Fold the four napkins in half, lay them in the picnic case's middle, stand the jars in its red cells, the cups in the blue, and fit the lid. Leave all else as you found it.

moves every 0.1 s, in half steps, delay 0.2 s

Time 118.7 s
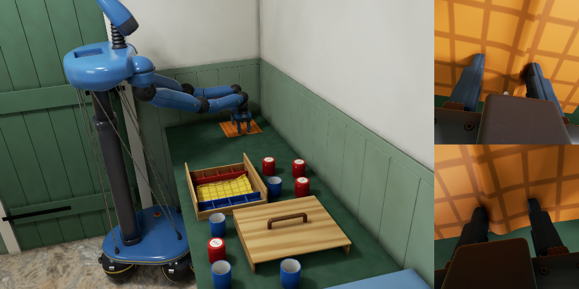C526 R522738776500600500598500520050e462668725 L514738816500600500402500480051e438668795

R502508501
hold
hold
R503508499500500500490 L500508500500500500490
hold
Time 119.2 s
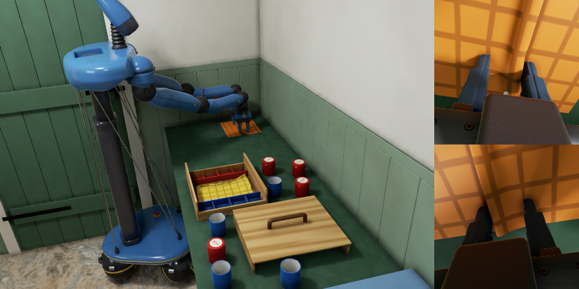C526 R522738776500600500598500520040e462668725 L514738816500600500402500480040e438668795

hold
hold
R500508500500500500490 L502508501500500500490
hold
R503508499498500499497 L500508500500500500497
hold
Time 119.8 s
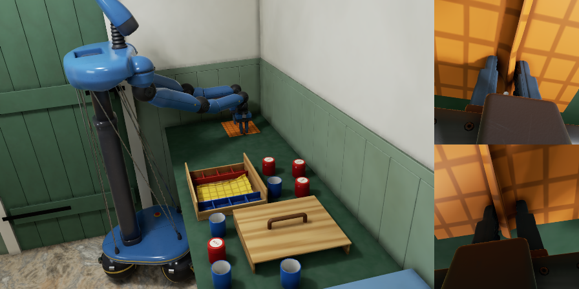C526 R522738776500600501598500520022e462668725 L514738815500600500402500480021e438668795

R502508501500500500490 L500508500500500500491
R502508501500500500490 L502508501500500500491
R501508498500500500495 L502508501500500500495
L502508501500500500495
hold
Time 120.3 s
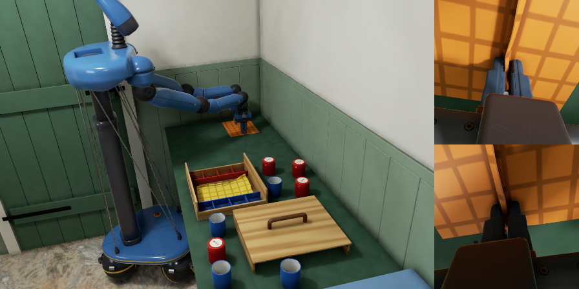C526 R522738776500600500598500520003e462668725 L514738815500600500402500480003e438668795

hold
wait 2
R503510499
hold
hold
R501508498
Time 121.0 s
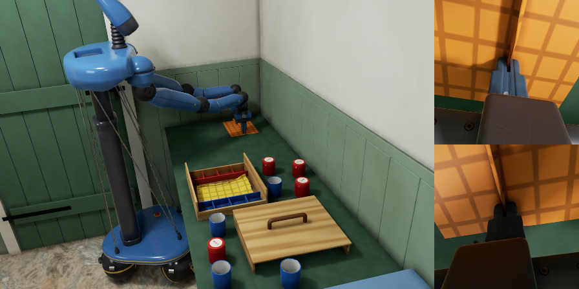C526 R522738776500600500598500520002e462668725 L514738815501600500402501480002e438668795

hold
hold
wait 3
L500506500
R503510499
L500508500
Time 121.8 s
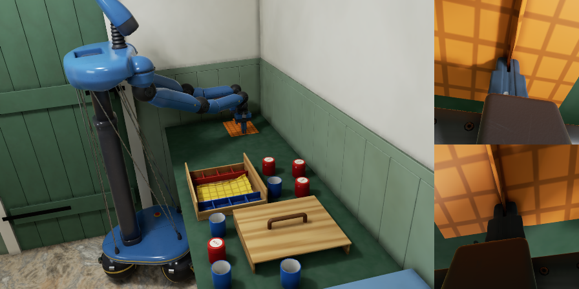C526 R522738776500600500598499520002e462668725 L514738815500600500402500480002e438669795

R501508498
hold
hold
hold
hold
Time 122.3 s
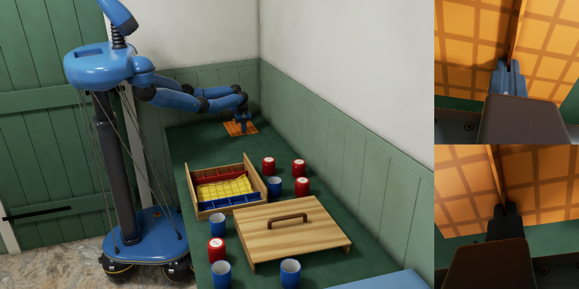C526 R522738776500600500598500520002e462668725 L514738815501600500402501480002e437669795

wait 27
R501506498 L500506500
R501500498e502490501 L500500500e502490501
R501490498e502478501 L500490500e502478501
R502474501e502470501 L500476500e502470501
R500462500500500500500e502464501 L500462500e502464501
R498454499e500460500 L498452499e500460500
R498448499e498460499 L498448499e498460499
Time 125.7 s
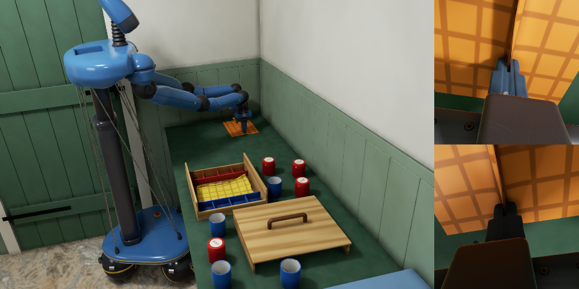C526 R523734776500600500598500520002e462662725 L514734816500600500402500480002e438663795

R498448499e498460499 L498450499e498460499
R498452499e500458500 L500452500e500458500
R500456500e500456500 L500456500e502456501
R500458500e500456500 L500458500e502456501
R500458500e500458500 L498456499e502456501
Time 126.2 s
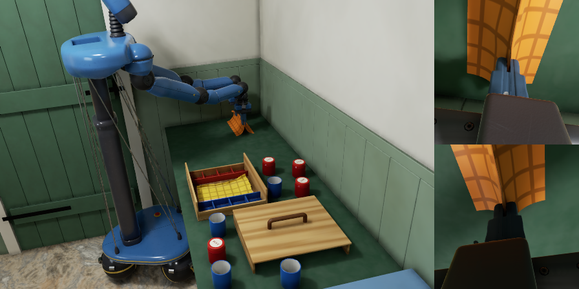C526 R522721776500600500598500520002e462653725 L514722816500600500402500480002e437654794

R500456500e500458500 L498456499e500456500
R498456499e500458500 L500456500e500456500
R498456499e500458500 L500456500e502456501
R500458500e500458500 L500456500e500456500
R500460500e500458500 L498460499e500458500
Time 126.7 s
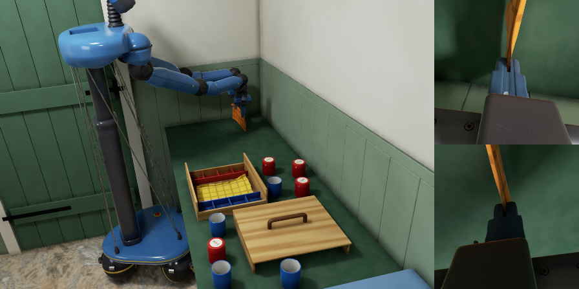C526 R522708776500600500598500520002e462639725 L514708816500600500402500480002e437640795

R500460500e500458500 L498460499e500456500
R498456499e500458500 L498456499e500456500
R500454500e500456500 L500454500e502456501
R500458500e500458500 L500458500e502456501
R501460498e500460500 L500460500e502458501
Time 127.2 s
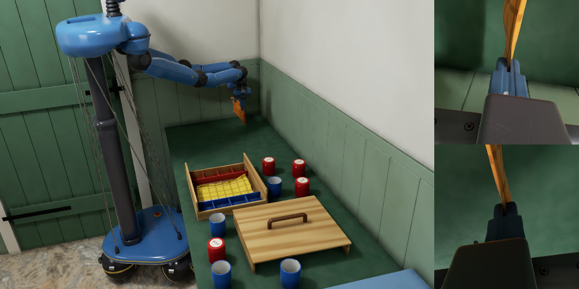C526 R522698776500600500598500520002e462629725 L514698816500600500402500480002e437630794

R499460497e500460500 L500458500e500460500
R498458499e500458500 L498458499e500458500
R500460500e500456500 L498460499e502454501
R500466500e502454501 L498466499e502452501
R498474499e502462501 L500474500e502462501
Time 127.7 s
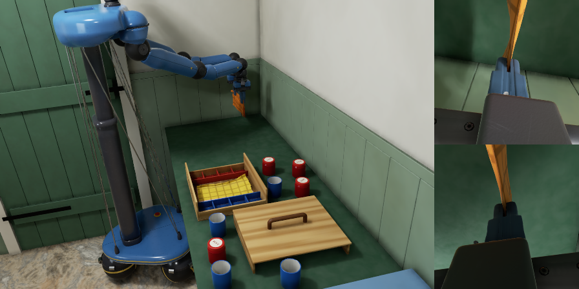C526 R522685776500600500598500520002e462615725 L514685816500600500402500480002e437616795

R500484500e502480501 L498486499e502478501
hold
hold
hold
hold
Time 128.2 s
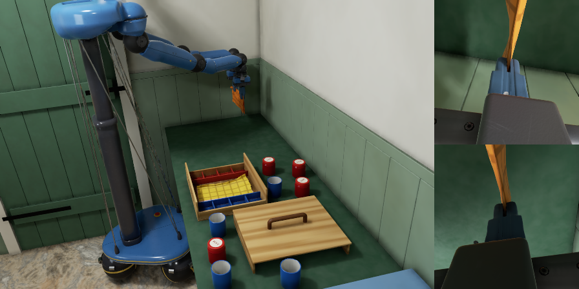C526 R522681776500600500598500520002e462610725 L514681815500600500402500480002e438611795

hold
hold
hold
R494500498500502500500 L500498496501502498500
R490500492499504497500 L497498492499504497500
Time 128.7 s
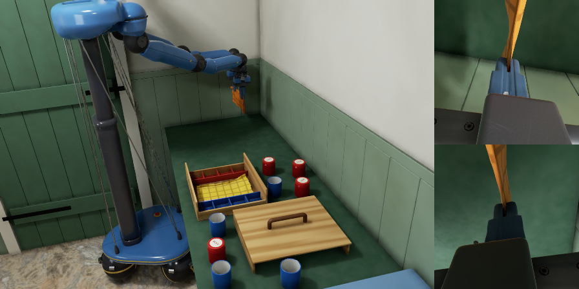C526 R522681776500600500598500520002e462610725 L514681815500600500402500480002e438611795

R484500487498508495500 L495500485499508497500
R479498483499510493500 L493500480499510493500
R474500479499512491500 L491498475499512491500
R469500475499514491500 L488500471499514491500
R463500470497518490500 L487500467497518490500
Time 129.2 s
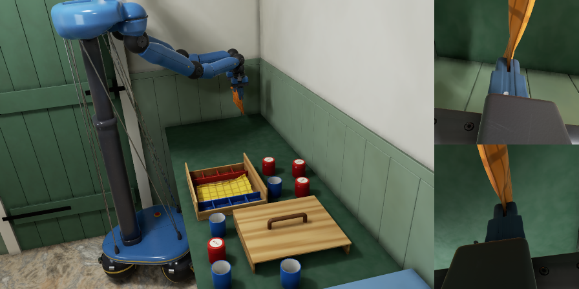C526 R519681773504600499599496514002e455623720 L513681812504600499401504486002e432620792

R460500467498520488500 L487500462498520488500
R458502466499520487500 L486500460499520487500
R458500464496522488500 L486500460496522488500
R457500463496522488500 L486500460496522488500
R458500466498520488500 L488500461499520487500
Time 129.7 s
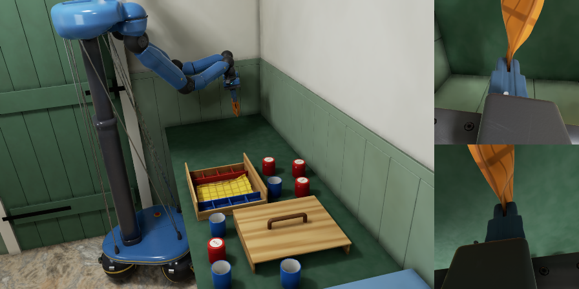C526 R508681764515599496599485496002e441639712 L510681802515599496401515504002e422633787

R458500464498520488500 L486500460499520487500
R458500464496520488500 L487500458496520488500
R458502466496522488500 L486500460496520488500
R458500466499522487500 L486500460496522488500
R458500464499520487500 L486500460498522488500
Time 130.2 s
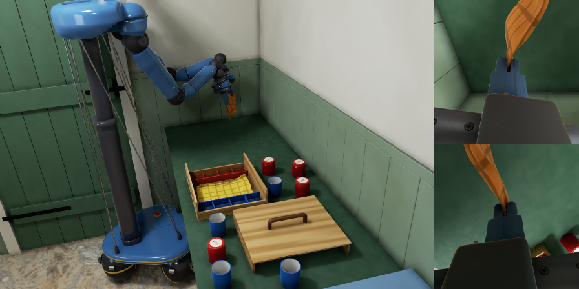C526 R496681755525596490594473477002e428648704 L506681791525596490406527522002e413641783

R458500464496520488500 L488500461498520488500
R461500467496518490500 L489500463498518488500
R466500471497516490500 L489500468498516488500
R472500478499514493500 L491500475497514490500
R479500483498512495500 L494500478499512493500
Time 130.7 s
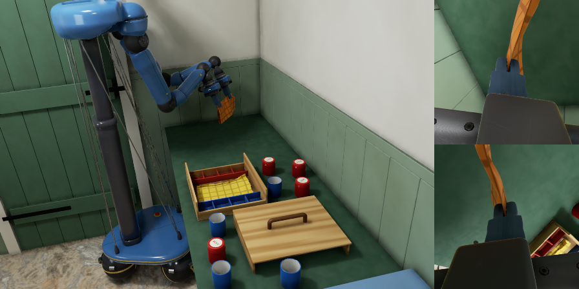C526 R485681745534593483584462461002e418654696 L503681780533593483416538539002e405646780

R484500487498508495500 L493500484500508496500
R489502489499506497500 L496500490499506497500
R494500493 L498498495
hold
L500500500
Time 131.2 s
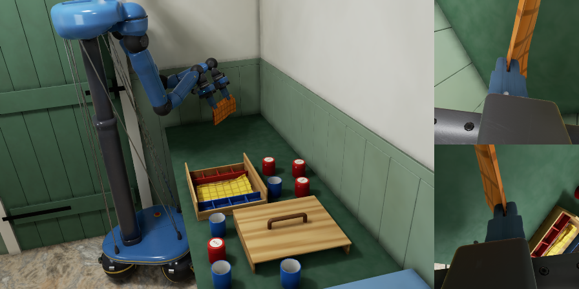C526 R481681741536591479579458455002e415655693 L501681776536591479422542546002e403648779

hold
hold
hold
hold
R500500500501500498500
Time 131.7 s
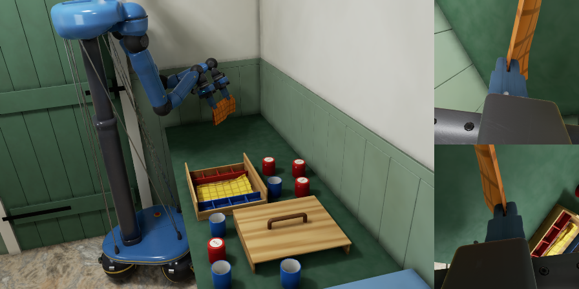C526 R481681741536591479579458455002e415655693 L501681776536591479422542546002e403648779

hold
hold
B500498495
B501493485
B502487473
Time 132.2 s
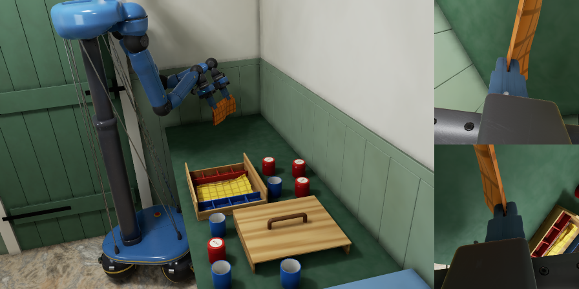C526 R481681741537591479578458454002e415655692 L501681775536591478422542546002e403648778

B503482463
B503477453
B503473445
B503470438
B503468432
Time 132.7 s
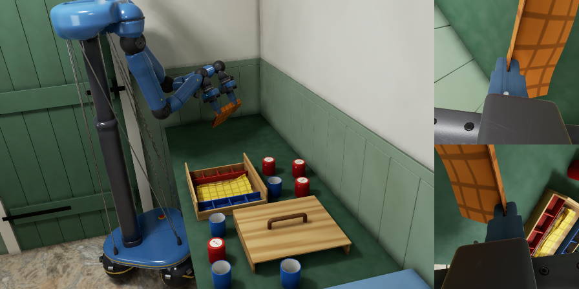C526 R487681717534591474571458444002e415655680 L512681749533591474428542556002e413648767

B503465427
B503464424
B503463422
B503463422
B503464424
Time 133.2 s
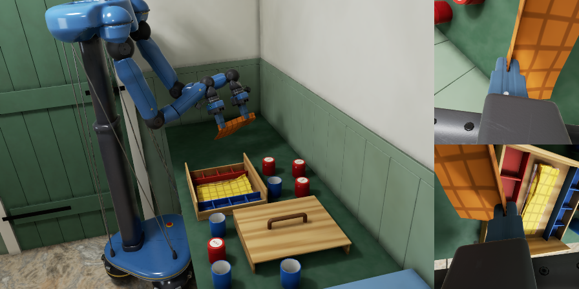C526 R490682660524591465551458425002e409655644 L523681682524591465448542575002e435648727

B503466427
B503468432
B503471439
B503474447
B502479455
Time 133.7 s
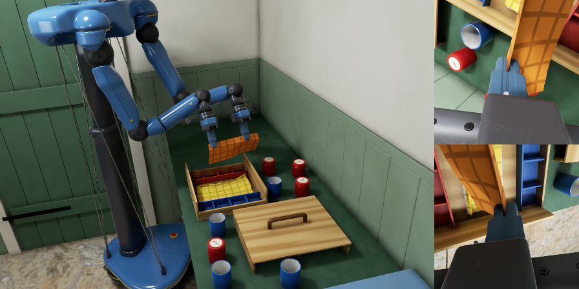C526 R477682610514591460530458414002e395655617 L515681623514591460470542586002e443648690

B502483464
B502488474
B501493486
hold
hold
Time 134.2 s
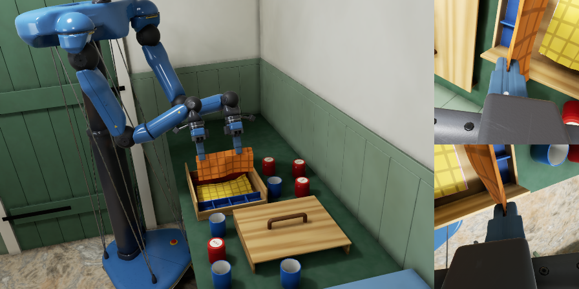C526 R467682589509591459519458411002e387655606 L506681597509591459481542589002e442648673

hold
hold
hold
hold
hold
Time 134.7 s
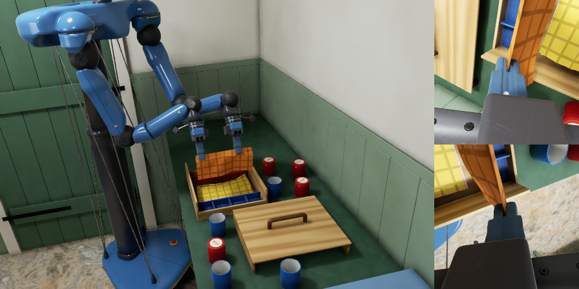C526 R467681590509591459519458411002e387655606 L506681599509591459481542589002e442648673

hold
hold
hold
hold
hold
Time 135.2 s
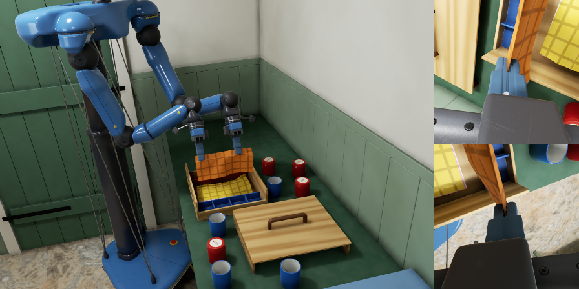C526 R467681590509591459519458411002e387655606 L506681598509591459481542589002e442648673

hold
R499506498 L499506498
R499512498 L499512498
R499518498 L499518498
R498522496 L500522496
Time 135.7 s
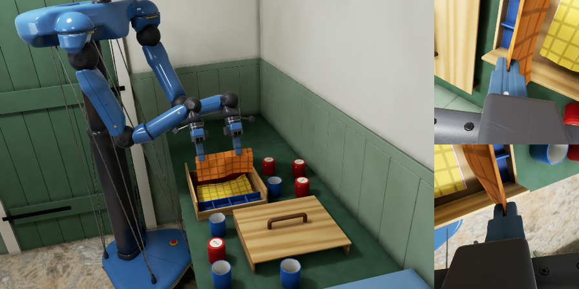C526 R467683589509591459519458411002e386655606 L506683598509591459481542589002e442648673

R497530495 L497530495
R499536494 L499534494
R499538494500502500500 L497540495
R497540495 L497542495
R498542496 L498542496500502500500
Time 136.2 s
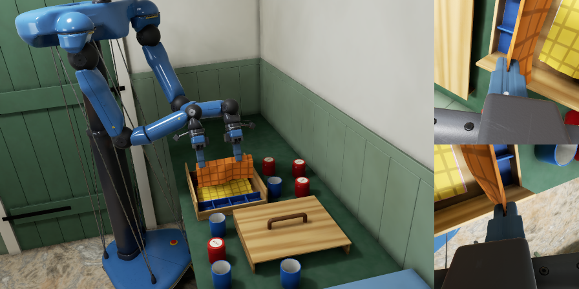C526 R467690588509591459519458411002e384656606 L506690596509591459481542589002e442648673

R497542499 L498540496
R497538499 L499538498
R497536499 L499536498
R500534500 L499534498
R498534501 L498532501
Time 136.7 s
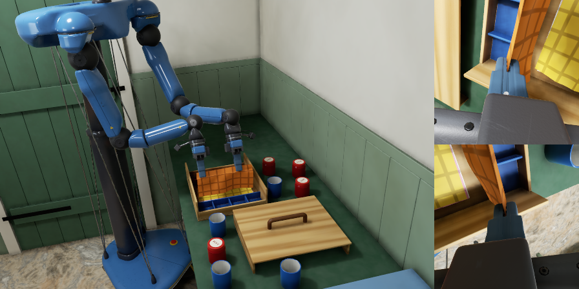C526 R466703587508591458518458411002e382656605 L506703595508591459482542589002e441648673

R497532508 L498532510
R497530517 L495530518
R494524529 L493526528
R491520537 L493520537499500498500
R491516540 L491516542
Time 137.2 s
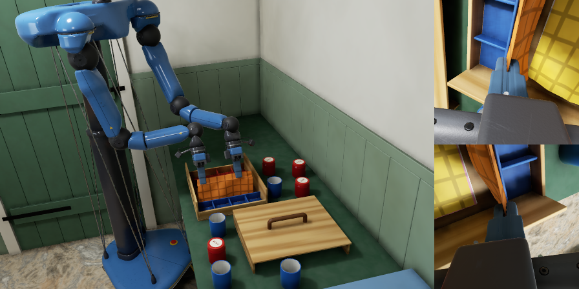C526 R466711591508591458518458411002e381656606 L505711599508591459482542589002e440650675

R491512540 L491512542
R492512539 L492512539
R491516537 L491516537
R493520537 L492520535
R494522534 L494522534
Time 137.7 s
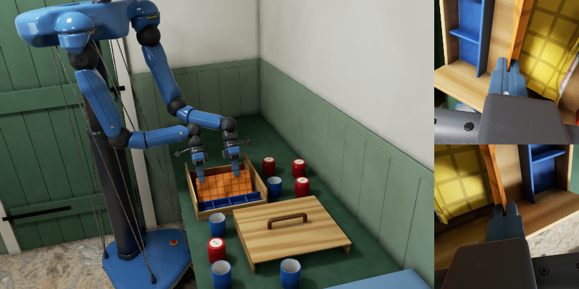C526 R463716602509590458518457411002e381656608 L502716610509590458482543589002e434653682

R494520529 L494522529
R494518525 L494520525
R496518520 L496518520
R496516515 L496516515
R496512511 L498512510
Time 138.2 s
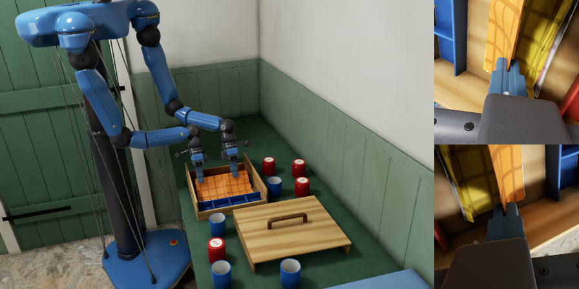C526 R462721609509591458518457411002e381656609 L501721617509591458482543589002e431655686

R499508507 L499508507
R500504504 L500504504
hold
hold
hold
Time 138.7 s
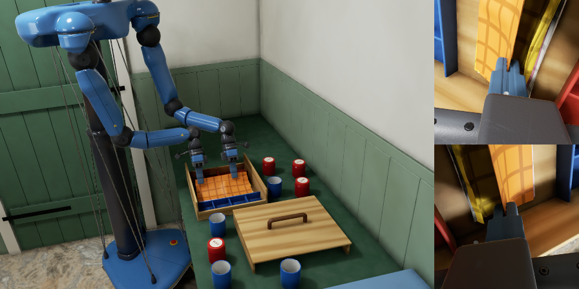C526 R462723611509591459518458411002e382656610 L501723619509591458482543589002e430655687

R499498503500500500540 L498496505502500499540
R500498509500500500540 L498496510503500501540
R499496512500500500540 L499496512501500502540
R497494512500500500540 L497496512500500500540
R497492512500500500540 L496494511500500500540
R497490512500500500540 L496490511500500500538
